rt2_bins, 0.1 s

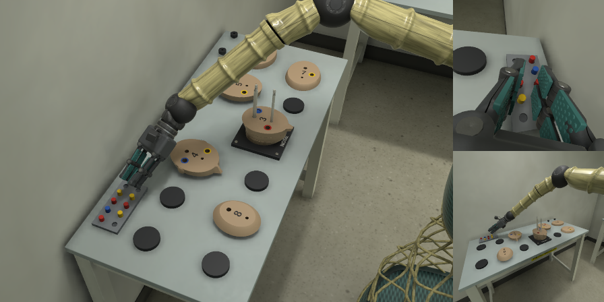R 993 195 893, 34 78 -53, 92 -40 0, 21. Base. Camera 483 945 1932, 21 -65 -73, -95 -31 0

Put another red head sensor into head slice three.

0 130 137 123 128 128 127 208 128 128 128
